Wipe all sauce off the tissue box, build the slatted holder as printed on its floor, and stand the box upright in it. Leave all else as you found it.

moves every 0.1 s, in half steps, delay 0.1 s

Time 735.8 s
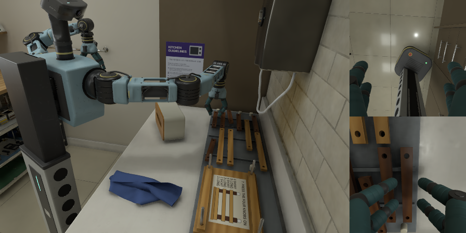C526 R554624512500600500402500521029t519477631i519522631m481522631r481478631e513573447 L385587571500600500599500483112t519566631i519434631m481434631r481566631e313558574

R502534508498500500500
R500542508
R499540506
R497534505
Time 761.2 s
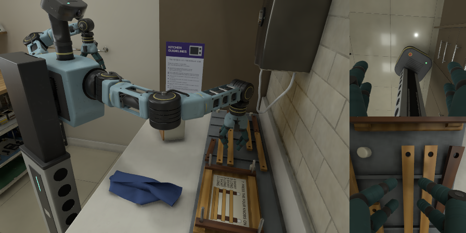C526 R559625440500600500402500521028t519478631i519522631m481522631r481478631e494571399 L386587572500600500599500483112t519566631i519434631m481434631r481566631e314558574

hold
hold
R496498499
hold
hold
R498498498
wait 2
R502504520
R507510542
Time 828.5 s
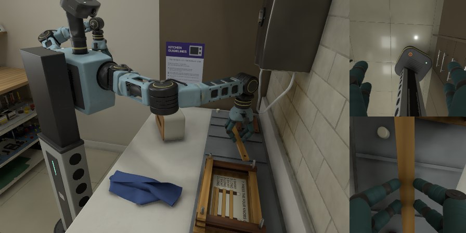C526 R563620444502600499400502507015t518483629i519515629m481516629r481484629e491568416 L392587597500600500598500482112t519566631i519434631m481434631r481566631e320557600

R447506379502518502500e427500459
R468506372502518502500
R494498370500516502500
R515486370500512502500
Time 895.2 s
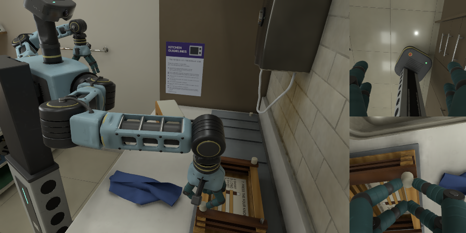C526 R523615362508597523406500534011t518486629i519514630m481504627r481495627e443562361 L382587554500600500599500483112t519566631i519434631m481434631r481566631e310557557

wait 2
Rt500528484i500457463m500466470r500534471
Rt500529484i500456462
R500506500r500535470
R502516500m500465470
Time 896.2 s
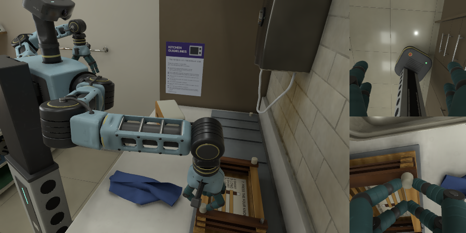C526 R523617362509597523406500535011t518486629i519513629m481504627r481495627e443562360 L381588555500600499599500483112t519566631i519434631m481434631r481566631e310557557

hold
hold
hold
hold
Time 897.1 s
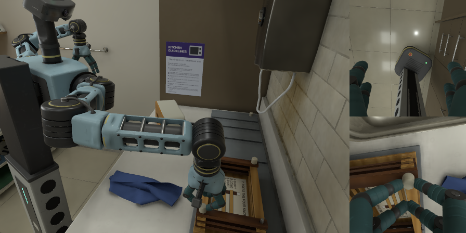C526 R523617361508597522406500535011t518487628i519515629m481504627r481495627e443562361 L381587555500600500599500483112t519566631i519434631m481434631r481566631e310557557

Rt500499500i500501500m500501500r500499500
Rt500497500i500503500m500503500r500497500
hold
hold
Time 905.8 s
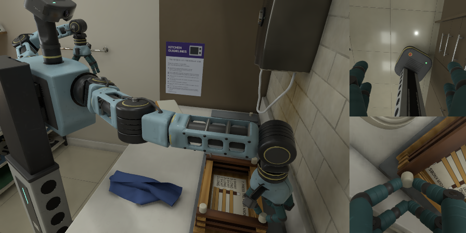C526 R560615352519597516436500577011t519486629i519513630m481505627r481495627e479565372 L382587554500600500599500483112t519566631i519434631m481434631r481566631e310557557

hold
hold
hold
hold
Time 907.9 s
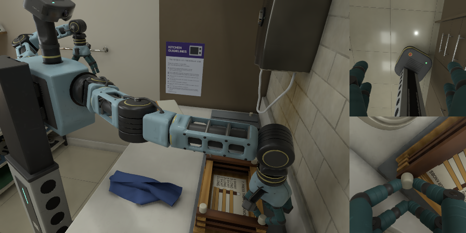C526 R560617352518597515436500576011t518486629i519513629m481505627r481495627e480566373 L381587555500600500599500483112t519566631i519434631m481434631r481566631e310557557

R496496501t500499500i500501500m500501500r500499500
Rt500497500i500503500m500503500r500497500
hold
hold
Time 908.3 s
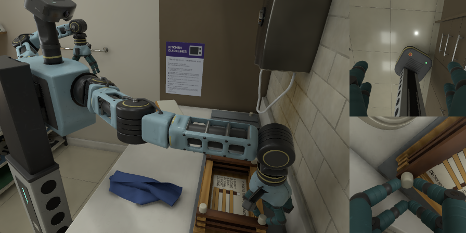C526 R560617352518597516436500576016t518483629i519516630m481507628r481493628e479565372 L382587555500600500599500483112t519566631i519434631m481434631r481566631e310558557

R500494500
R507476505
R513456514
R514454540497506505500t500502500
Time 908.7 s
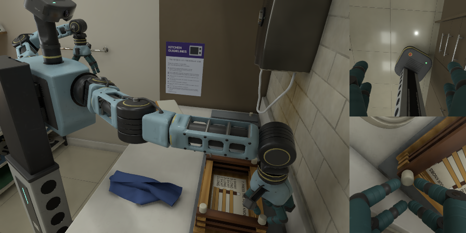C526 R561615353519597516436500577018t518482629i519517630m481508627r481492627e479565372 L382587554500600500599500483112t519566631i519434631m481434631r481566631e310557557

R512462569496510509500t500500501i500502500m500508502r500492502e506488507
R496478599494512509500t500498501i500503501m500510503r500490503e485488489
R477488615494512509500t500497501i500503501m500510503r500490503
R463496626495510507500t500497501i500503501m500507502r500493502
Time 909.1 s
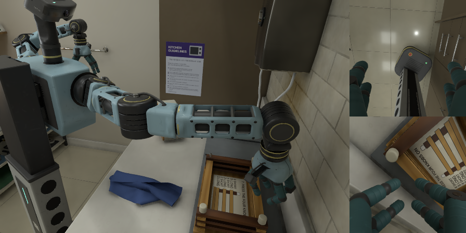C526 R562610364515598512440499580021t518482630i519518630m481515629r481485629e480563373 L382587555500600500599500483112t519566631i519434631m481434631r481566631e310557557

R453498630497510507500
R452500633497508507500m500503501r500497501
R452502634498508509500e487492495
R452502634498508509500e502496502
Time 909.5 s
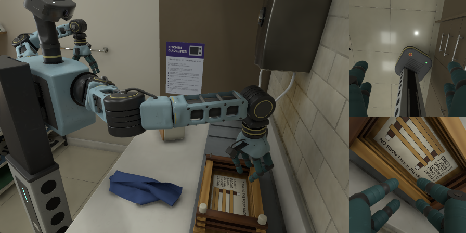C526 R556609384512599508444500583025t518479631i519520631m481520631r481480631e474560370 L382587555500600500599500483112t519566631i519434631m481434631r481566631e310557557

R455502636498508509500e509498506
R459504635498508509500e526500515
R466510634496510509500t500499500i500501500m500502500r500499500e542508524
R490524629496512511500
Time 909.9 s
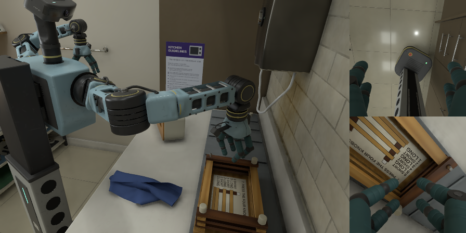C526 R549610406508600505448500586025t518479631i519521631m481521631r481479631e475559370 L382587555500600500599500483112t519566631i519434631m481434631r481566631e310557557

R517538621496512511500t500498500i500502500m500502500r500498500
R545552599496510511500
R563558575496510509500t500498500i500502500m500501500r500498500
R563554548m500501500
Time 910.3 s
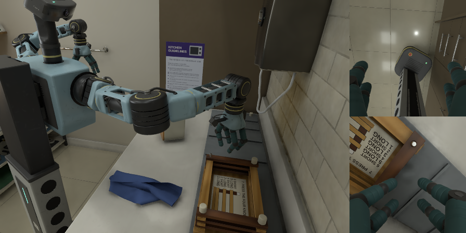C526 R553616424502600502454499589029t518477631i519522631m481523631r481478631e486563378 L382587555500600500599500483112t519566631i519434631m481434631r481566631e310557557

R551542530496506503500
R531526514
hold
hold
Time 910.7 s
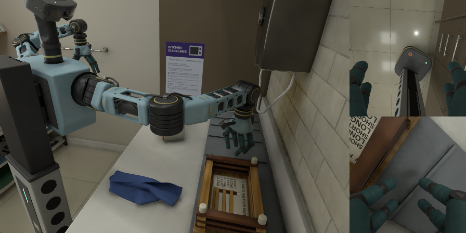C526 R561623430499600500457500590031t518476631i519523631m481523631r481476631e496569388 L382587555500600500599500483112t519566631i519434631m481434631r481566631e310557557

hold
hold
B501500500
B504502500
R498498500 B511506500
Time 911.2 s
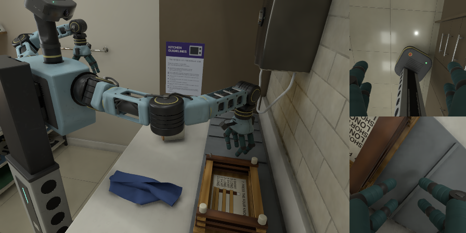C526 R561623430500600500457500590031t518476631i519523631m481523631r481476631e496569388 L382587555500600500599500483112t519566631i519434631m481434631r481566631e310557557

B520510500
B528513500
B534516500
B541520499
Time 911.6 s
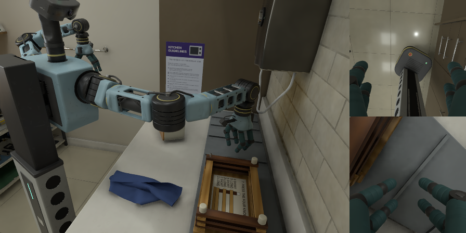C526 R563623437500600500457500590031t518476631i519523631m481523631r481476631e498569397 L383587562500600500599500483112t519566631i519434631m481434631r481566631e311557565

B547523499
B551525500
B555527500
B558528499
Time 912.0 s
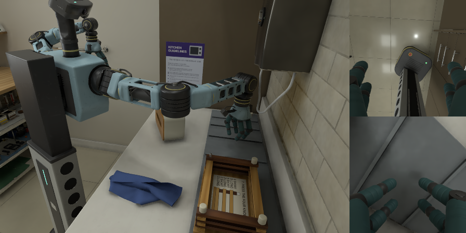C526 R567623459500600500457500590031t518476631i519523631m481523631r481476631e503569418 L388587584500600500599500483112t519566631i519434631m481434631r481566631e316557587

B560529499
B560529500
B560529500
B558528499
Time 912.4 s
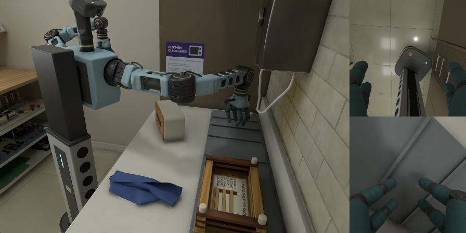C526 R574623487500600500457500590031t518476631i519523631m481523631r481476631e509569446 L395587613500600500599500483112t519566631i519434631m481434631r481566631e323557615

B555527499
B551525500
B547523500
B541520500
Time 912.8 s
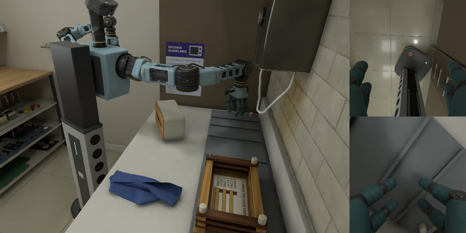C526 R579623514500600500457500590031t518476631i519523631m481523631r481476631e514569472 L401587639500600499599500483112t519566631i519434631m481434631r481566631e328557642

B535517500
B528514500
B520510499
B512506500
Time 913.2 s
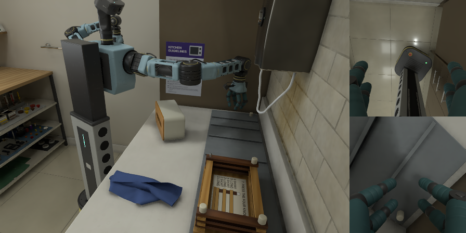C526 R583623531500600500457500590031t518476631i519523631m481523631r481476631e518569489 L405587657500600499599500483112t519566631i519434631m481434631r481566631e332557659

hold
hold
hold
hold
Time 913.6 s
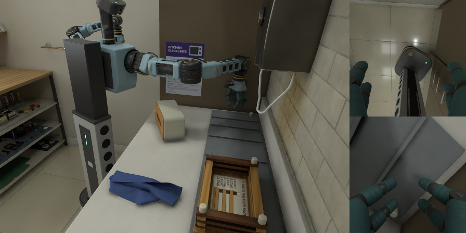C526 R584623534500600500457500590031t518476631i519523631m481523631r481476631e519569493 L405587660500600500599500483112t519566631i519434631m481434631r481566631e333557662

hold
hold
hold
hold
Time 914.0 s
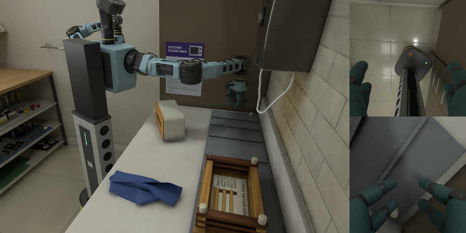C526 R584623534500600500457500590031t518476631i519523631m481523631r481476631e519569493 L405587660500600499599500483112t519566631i519434631m481434631r481566631e333557662

R502498498
R524498499
R553498499
R584498499
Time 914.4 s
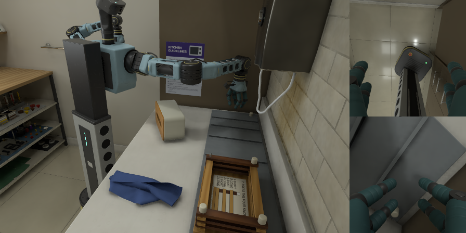C526 R585623533500600500457500590031t518476631i519523631m481523631r481476631e519570494 L405587659500600500599500483112t519566631i519434631m481434631r481566631e333557662

R600502499500502500500
R585514498
R557526500
R528522498
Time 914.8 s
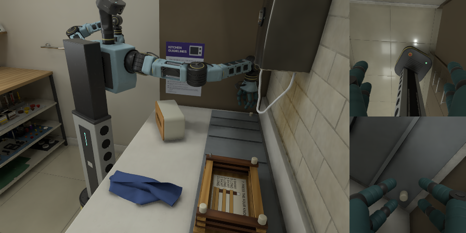C526 R599623533499600501458499591031t518476631i519523631m481523631r481476631e527576509 L405587660500600500599500483112t519566631i519434631m481434631r481566631e333557662

R512512498
hold
hold
hold
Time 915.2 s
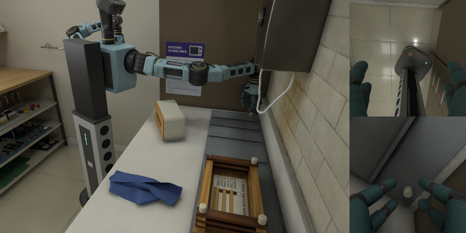C526 R603626533499600500458499591031t518476631i519523631m481523631r481476631e529577514 L405587659500600500599500483112t519566631i519434631m481434631r481566631e333557662

hold
R500512502
R501526504
R501534504500500498500
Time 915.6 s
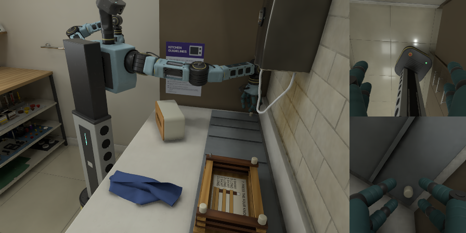C526 R604627533500600500458500591031t518476631i519523631m481523631r481476631e529577515 L405587660500600500599500483112t519566631i519434631m481434631r481566631e333557662

R501536504
R500532500
R498528500
R498518498
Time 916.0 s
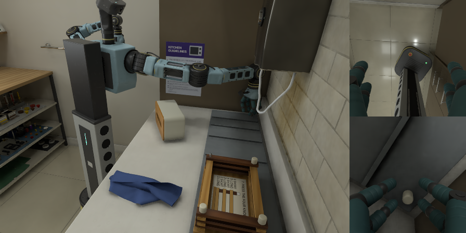C526 R604633534500600500458500591031t518476631i519523631m481523631r481476631e529579516 L405587660500600500599500483112t519566631i519434631m481434631r481566631e333557662

hold
hold
Rt500504500i500495500m500495500r500505500
R496498501
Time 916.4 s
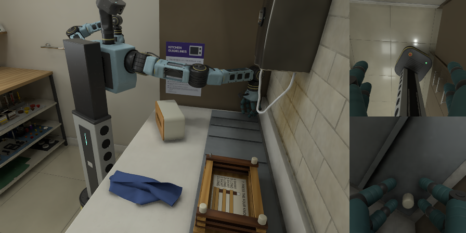C526 R604635534500600500458500591031t518476631i519523631m481523631r481476631e529580516 L405587660500600500599500483112t519566631i519434631m481434631r481566631e333557662

Rt500504500m500495500r500505500
Rt500504500i500495500m500495500r500505500
Rt500504500m500495500r500505500
Rt500504500i500495500m500495500r500505500
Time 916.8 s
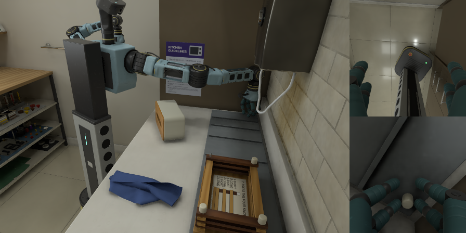C526 R604635534501600500458500591019t518482631i519517631m481517631r481483631e529580516 L405587660500600500599500483112t519566631i519434631m481434631r481566631e333557662

Rt500504500i500495500m500499500r500501500
Rt500504500i500495500
Rt500504500i500495500
Rt500504500i500495500
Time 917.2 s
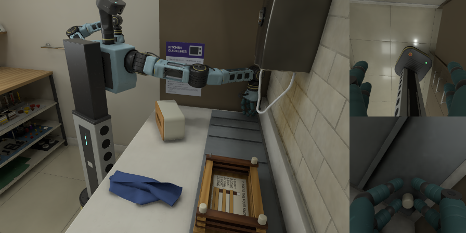C526 R604635534501600500458500591009t518487631i519512631m481517632r481483632e529580516 L405587660500600500599500483112t519566631i519434631m481434631r481566631e333557662

Rt500504500i500495500
Rt500504500i500495500
Rt500504500i500496500
Rt500504500i500497500
Rt500503498i500494497m500492497r500508497
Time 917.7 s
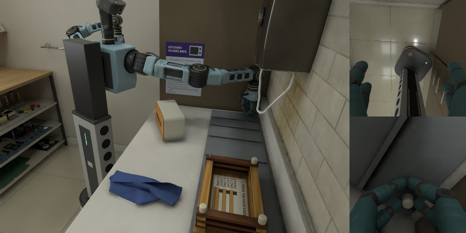C526 R604635534501600500458500591000t518492631i519506631m481517632r481483632e529580516 L405587660500600500599500483112t519566631i519434631m481434631r481566631e333557662

Rt500506496i500489494m500487495r500513495
Rt500501499i500495498m500494498r500506498
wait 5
R496496499
hold
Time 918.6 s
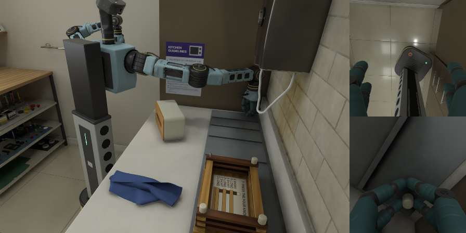C526 R604635534501600500458500591000t518492631i519505631m481515631r481484631e529580516 L405587660500600500599500483112t519566631i519434631m481434631r481566631e333557662

hold
hold
R485492479
R472486457
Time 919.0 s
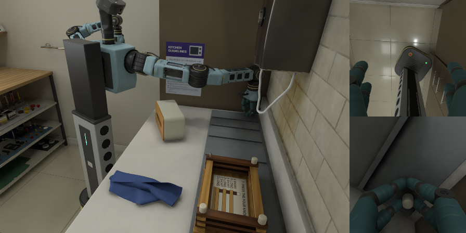C526 R604635534501600500458500591000t518492631i519505631m481515631r481484631e529580515 L405587660500600500599500483112t519566631i519434631m481434631r481566631e333557662

R449474433i500497498
R429466417
R411460409
R402456406
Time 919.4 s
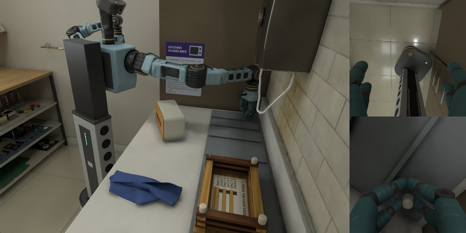C526 R598632525501600500458501591000t518492631i519505631m481515631r481484631e524576502 L405587660500600500599500483112t519566631i519434631m481434631r481566631e333557662

R398456405e414416402
R400456403e409422417
R401456400e405434428
R401456400501500504500
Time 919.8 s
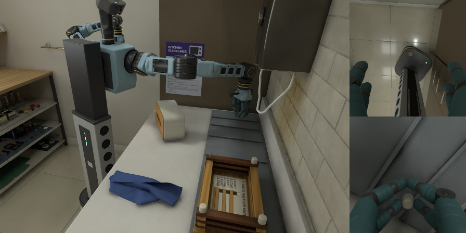C526 R583626510502600499458501591000t518492631i519505631m481515631r481484631e511562485 L405587660500600500599500483112t519566631i519434631m481434631r481566631e333557662

R403454400
R405454400
R410454403
R417456407e407476469
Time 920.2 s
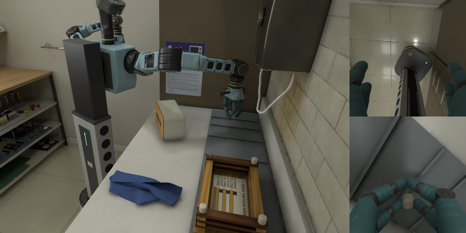C526 R569619494501600499458501591000t518492631i519505631m481515631r481484631e495552475 L405587660500600500599500483112t519566631i519434631m481434631r481566631e333557662

R431462425
R447472442
R468482464
hold
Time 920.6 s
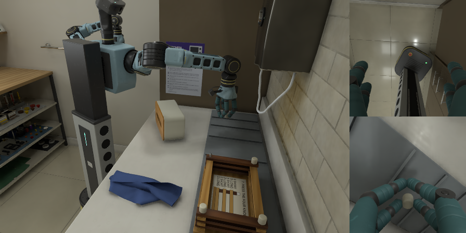C526 R557612481501600500458501591000t518492631i519505631m481515631r481484631e481549471 L405587659500600500599500483112t519566631i519434631m481434631r481566631e333557662

hold
hold
hold
B497499500
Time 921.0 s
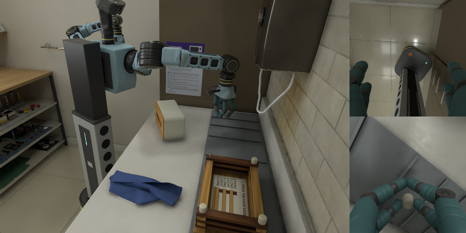C526 R555611479500600500458500591000t518492631i519505631m481515631r481484631e479548471 L405587660500600500599500483112t519566631i519434631m481434631r481566631e333557662

B489495500
B477489500
B466483500
B456479500
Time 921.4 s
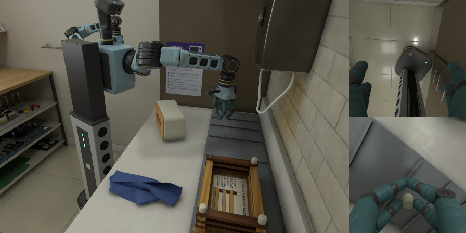C526 R554611473500600499458501591000t518492631i519505631m481515631r481484631e478548466 L404588654500600499599500483112t519566631i519434631m481434631r481566631e332557657

B449476499
B445474499
B444473500
B445474500
